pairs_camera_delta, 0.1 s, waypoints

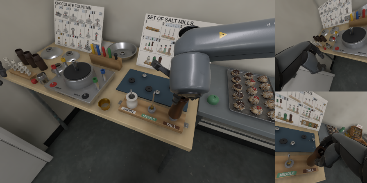R 157 20 463, -8 56 82, 79 -47 40, 42, tips 17 16 124, 26 75 125, 6 75 125, -14 42 57. L -452 -46 422, -2 65 76, 47 67 -57, 10, tips 16 -28 123, 25 -65 125, 6 -43 74, -13 -40 67. Base. Head 0 49. Camera 1392, 0 -66 -75

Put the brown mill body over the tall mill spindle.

R: position x=+0 y=+5 z=+6 rotation rx=+0.1 ry=-0.3 rz=+0.1 grip=-15 thumb thumb_x=+1 thumb_y=+16 thumb_z=-3 index index_x=-1 index_y=-8 index_z=-1 middle middle_x=+0 middle_y=-8 middle_z=-2 ring ring_x=+0 ring_y=+0 ring_z=+0 | L: position x=+1 y=+0 z=+0 grip=+1 thumb thumb_x=+0 thumb_y=+0 thumb_z=+0 index index_x=+0 index_y=+0 index_z=+0 middle middle_x=+0 middle_y=+0 middle_z=+0 ring ring_x=+0 ring_y=+0 ring_z=+0 | base forward=+0 left=+0 turn_left=+0.0 | head pan=-0.5 tilt=-0.1
